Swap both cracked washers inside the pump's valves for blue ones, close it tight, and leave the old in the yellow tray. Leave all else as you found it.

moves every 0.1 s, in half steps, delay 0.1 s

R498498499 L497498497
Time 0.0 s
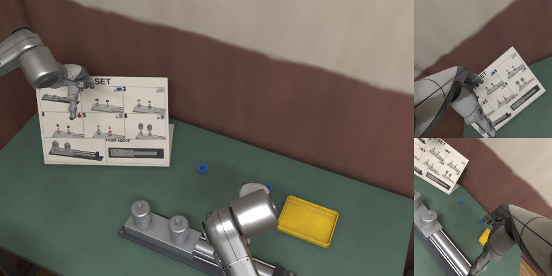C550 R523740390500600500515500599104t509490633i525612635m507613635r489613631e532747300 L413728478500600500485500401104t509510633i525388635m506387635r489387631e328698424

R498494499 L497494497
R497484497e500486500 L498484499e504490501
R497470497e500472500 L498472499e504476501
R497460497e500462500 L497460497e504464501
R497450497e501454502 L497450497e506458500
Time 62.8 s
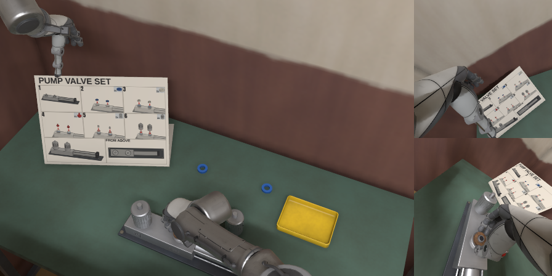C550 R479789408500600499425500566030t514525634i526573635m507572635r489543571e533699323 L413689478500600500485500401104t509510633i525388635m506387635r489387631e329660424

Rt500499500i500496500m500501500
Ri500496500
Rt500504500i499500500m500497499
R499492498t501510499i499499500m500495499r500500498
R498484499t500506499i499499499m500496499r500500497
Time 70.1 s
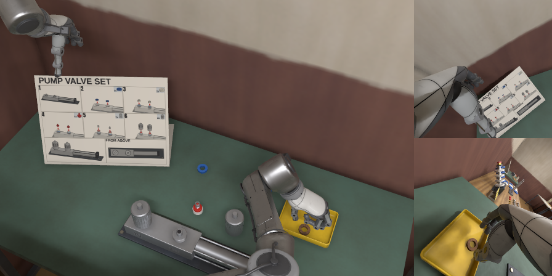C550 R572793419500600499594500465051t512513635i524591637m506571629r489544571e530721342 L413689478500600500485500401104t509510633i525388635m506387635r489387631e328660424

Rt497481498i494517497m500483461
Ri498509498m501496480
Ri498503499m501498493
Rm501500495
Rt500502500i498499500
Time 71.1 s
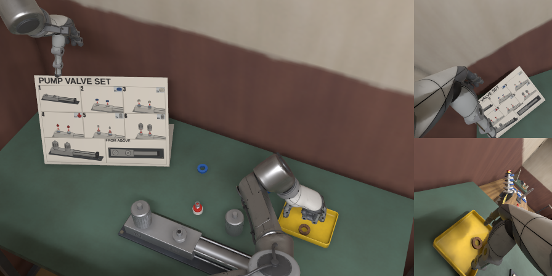C550 R569793423500600500599500484056t511501634i516601636m507547580r489544571e531721341 L413689478500600500485500401104t509510633i525388635m506387635r489387631e328660424

R467496543500428500500t502509495i500490494
R469494543502424499500t502510492i500490491
R470496538502422501500t502510490i500490490
R471494538502422501500t501504495i500496495
R470494538502422501500t501502496i500497497
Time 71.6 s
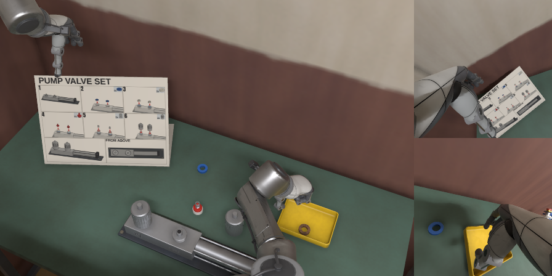C550 R562793435500600499586500551031t514517624i516583625m507547580r489544571e532717336 L413689478500600500485500401104t509510633i525388635m506387635r489387631e328660424

R470494538502422501500t500501498
R471494538504424501500e499486517
R473494537504426501500t499500503i500499500e496484528
R473492537502428501500t500503502i501495499m500500498r500500499e492494536
R473496537502430501500t500500501i500499500m499500500r500499500
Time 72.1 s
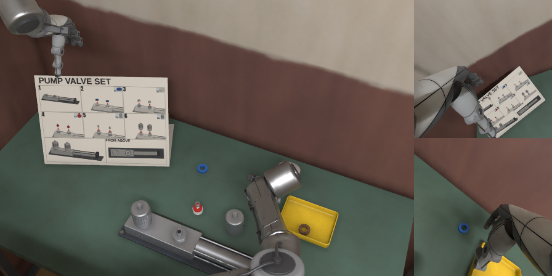C550 R554792446500600500531500595030t514518624i516581623m507547580r489544571e532713338 L413689478500600500485500401104t509510633i525388635m506387635r489387631e328660424

R472500540502432501500t500504498i500498499m500500499r500500499
R473508535502434499500t500500498i499503500m500500501r500500501
R476524526500440500500
R484532515500454500500i500502501
R491530505501474502500
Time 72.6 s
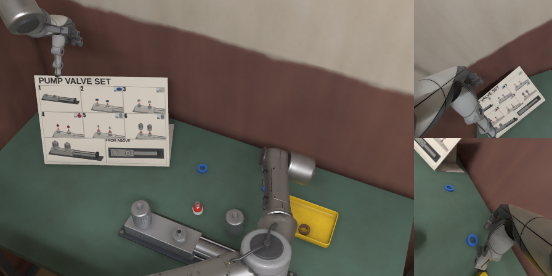C550 R549797455500600501471499596028t515520622i517581623m507547580r489543572e528720352 L413689478500600500485500401104t509510633i525388635m506387635r489387631e328660424

R497520497500488500500
R499506496
hold
hold
hold
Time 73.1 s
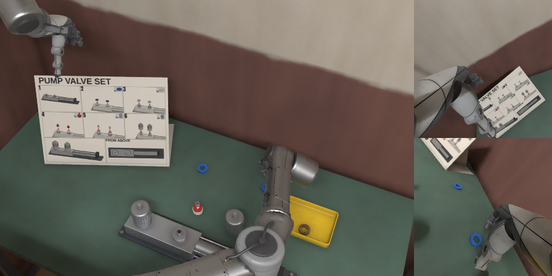C550 R548800456499600501463499593028t515520622i517581624m507547580r489543572e525725357 L413689478500600500485500401104t509510633i525388635m506387635r489387631e328660424

hold
R497498497
hold
hold
R494506500
R492518500
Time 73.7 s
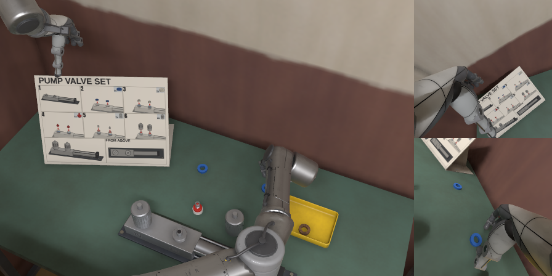C550 R548801456499600501463499593028t515520622i517581624m507547580r489543572e525725357 L413689478500600500485500401104t509510633i525388635m506387635r489387631e328660424

R492524500
R494524500
R494518500
R498510499
R497504497
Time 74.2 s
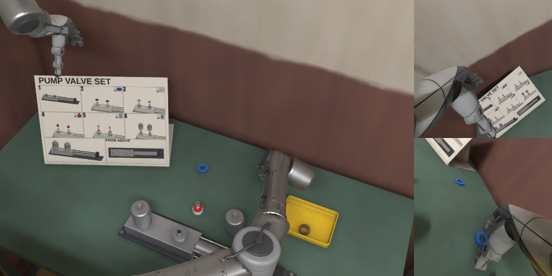C550 R547808457499600501463499593028t515520622i517581624m507547580r489543572e523729358 L413689478500600500485500401104t509510633i525388635m506387635r489387631e328660424

R497504497
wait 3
Ri499500500
Rt500501500
hold
Rt500501501
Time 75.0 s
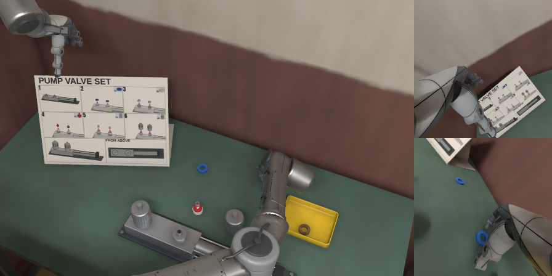C550 R547808456499600501463499593027t515520622i516581623m507547580r489543572e523730359 L413689478500600500485500401104t509510633i525388635m506387635r489387631e328660424

hold
Ri500499500
Rt501504500i501495500
hold
Rt501504500i501495500
Rt500504500i500496500
Rt500504500i500496500
Rt500504500i500496500
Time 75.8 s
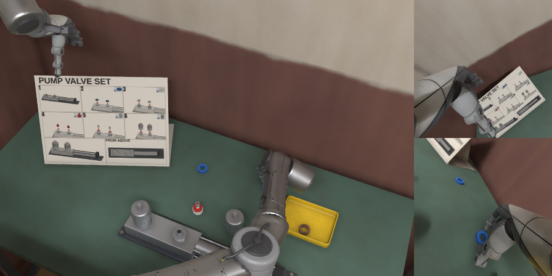C550 R547808456499600501463499593020t515524622i517575623m507547580r489543572e523730359 L413689478500600500485500401104t509510633i525388635m506387635r489387631e329660424

Rt501504500i501496500
Rt500501500i500498500r500500499
Rt500503499i500497499m500500497r500500497
Rt500503499
Rt500505499i500496499m500500496r500500497
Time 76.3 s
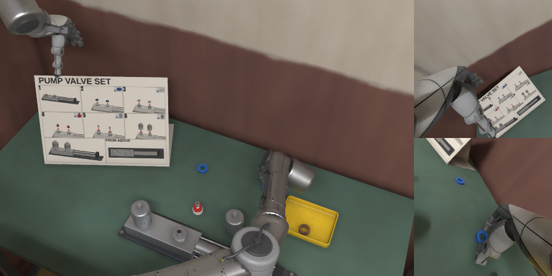C550 R547808457499600501463499593017t516527622i517573623m507547579r489543570e523730359 L413689478500600500485500401104t509510633i525388635m506387635r489387631e328660424

Rm500500497r500500497
hold
Ri501496499m500500497r500500497
Rt500503500i500497500
Rt500501500i500499500m500499500r500500501
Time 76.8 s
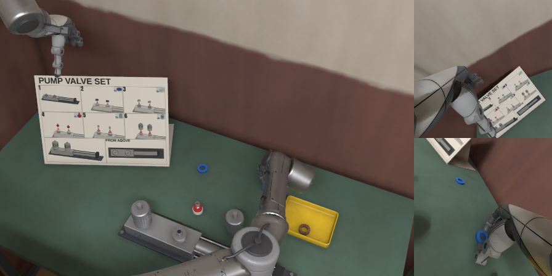C550 R547808456499600501463499593016t516528622i518573623m507547574r489543565e523730359 L413689478500600500485500401104t509510633i525388635m506387635r489387631e328660424

R497498497500502500500t500499500i500501500m500500502
hold
Rt500499500i500501500
R497496497500498500500t500499500i500501500
R497494497500500500500t499496500i499504500
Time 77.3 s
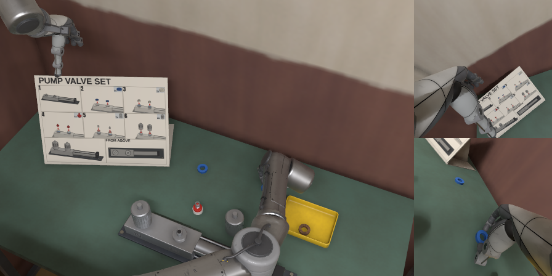C550 R547808456499600501464499593018t516526622i518574623m507547575r489543567e523730358 L413689478500600500485500401104t509510633i525388635m506387635r489387631e328660424

R498494499502508499500t499493500i499508500m500500502r500500501
R498496499501516498500t499494500i499506500m500500503r500500503e505490494
R497496497499524498500m500500504r500500503
R497498497500532500500r500500503
R497498497500534500500m500500502
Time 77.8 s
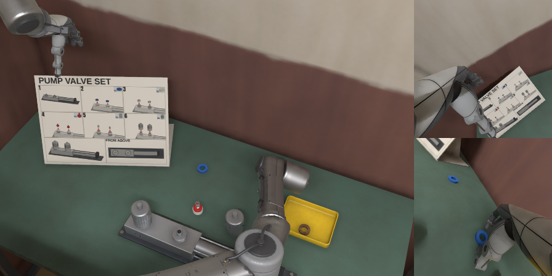C550 R547808456500600501477499597028t515519622i517582623m507547579r489543570e525727356 L413689478500600500485500401104t509510633i525388635m506387635r489387631e328660424

R496498499502532499500
R496498499502524499500
R495498497502516499500
Rt500500501
R497500497500502500500
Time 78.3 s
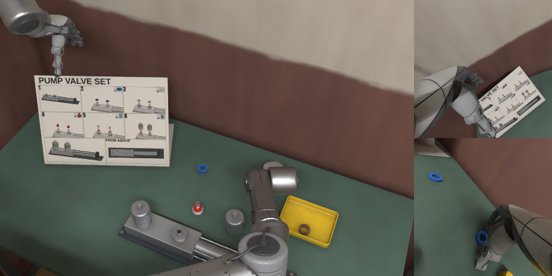C550 R547808456500600501500499600028t515520622i517582623m507547580r489543571e527723352 L413689478500600500485500401104t509510633i525388635m506387635r489387631e328660424

hold
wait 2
Rt500503500i500497500
Rt501504500i501496500
Ri501496500
Rt501504500i501496500
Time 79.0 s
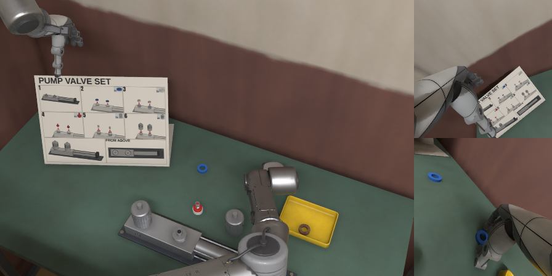C550 R547808456500600501501499600024t515522622i517578623m507547580r489543571e527723352 L413689478500600500485500401104t509510633i525388635m506387635r489387631e328660424

Rt501504501i500496501
Ri500496501
Rt501504500i500496500
R498500499t501505500i501495500
Rt501505500i501495500
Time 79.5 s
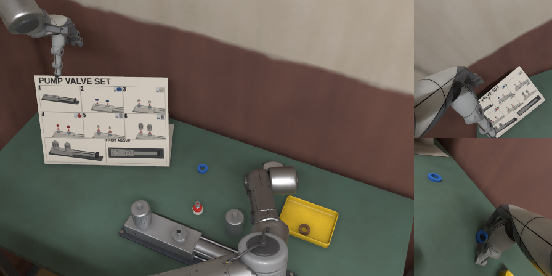C550 R547808456500600501501499600017t516527622i518573623m507547580r489543571e527723352 L413689478500600500485500401104t509510633i525388635m506387635r489387631e328660424

Rt500501500i500499500
Rt500504499i500496499m500500498r500500498
Ri500496498m500500496r500500497
Rt500505499i500495499r500500497
Ri501495499m500500497r500500497
Rt500505499m500500497r500500497
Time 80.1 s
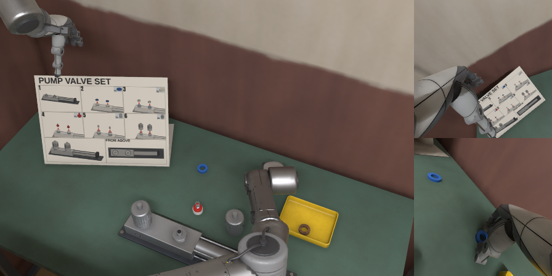C550 R547808457500600501501499600015t516528622i518572623m507547577r489543568e527723352 L413689478500600500485500401104t509510633i525388635m506387635r489387631e328660424

hold
Rt500505499m500500497r500501497
hold
R497498497t500505499m500501497
R497494497t500505499r500501499
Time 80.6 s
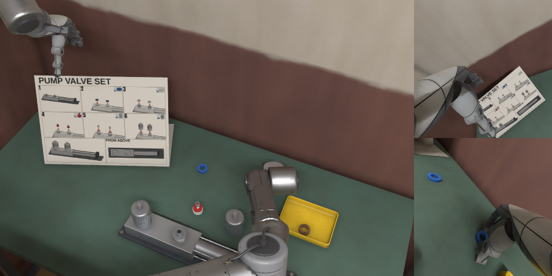C550 R547808457500600502501498600015t516528622i518572623m507547572r489544564e527723352 L413689478500600500485500401104t509510633i525388635m506387635r489387631e328660424

R495488497
R495486497
Re497494511
hold
hold
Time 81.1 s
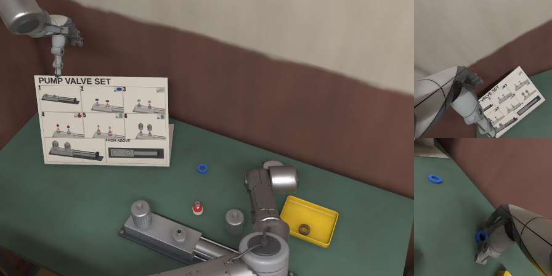C550 R547807456500600501500499600015t516528622i518572624m507548570r489545563e527721352 L413689478500600500485500401104t509510633i525388635m506387635r489387631e328660424

R498498499
R498490499
R497474497500498500500
R489456493500494500500
R478442483500490500500
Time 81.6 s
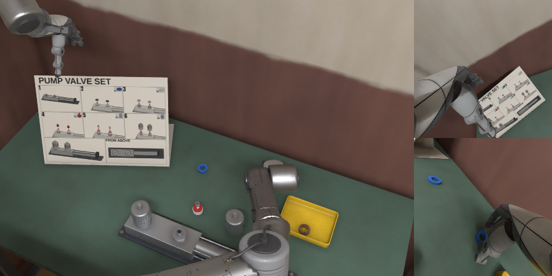C550 R547805456500600501500499600015t516528622i518572624m507548570r489545563e528720351 L413689478500600500485500401104t509510633i525388635m506387635r489387631e328660424

R460438472500486500500
R442438459500480500500
R428442448500474500500
R423446444499472502500
R420454442499470502500
